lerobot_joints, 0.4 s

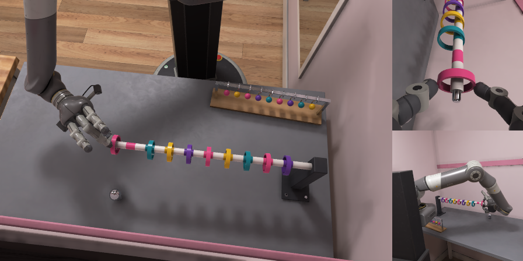R joints 80 71 25 81 -97 -89 76, 552 -377 1002, 78 61 -14, 24 -9 97, 50, tips 0 -40 176, 30 105 171, 0 33 178, -30 105 171. Torso joints 858. Base. Camera 881 -191 1784, -37 7 -92, 20 98 0
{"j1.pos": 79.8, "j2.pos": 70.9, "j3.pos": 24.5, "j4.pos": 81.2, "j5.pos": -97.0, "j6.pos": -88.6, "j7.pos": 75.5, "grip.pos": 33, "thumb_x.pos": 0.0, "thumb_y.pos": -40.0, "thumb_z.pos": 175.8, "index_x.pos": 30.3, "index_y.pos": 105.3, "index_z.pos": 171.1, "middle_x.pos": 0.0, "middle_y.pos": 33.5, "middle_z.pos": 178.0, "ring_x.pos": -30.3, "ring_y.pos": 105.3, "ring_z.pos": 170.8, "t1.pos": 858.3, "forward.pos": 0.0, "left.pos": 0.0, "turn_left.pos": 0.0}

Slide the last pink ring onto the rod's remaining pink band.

{"j1.pos": 78.6, "j2.pos": 70.4, "j3.pos": 25.0, "j4.pos": 87.2, "j5.pos": -96.6, "j6.pos": -83.9, "j7.pos": 69.4, "grip.pos": 23, "thumb_x.pos": 0.0, "thumb_y.pos": -35.0, "thumb_z.pos": 175.2, "index_x.pos": 30.3, "index_y.pos": 105.3, "index_z.pos": 171.1, "middle_x.pos": 0.0, "middle_y.pos": 26.9, "middle_z.pos": 176.3, "ring_x.pos": -30.3, "ring_y.pos": 105.0, "ring_z.pos": 171.0, "t1.pos": 858.2, "forward.pos": 0.0, "left.pos": 0.0, "turn_left.pos": 0.0}
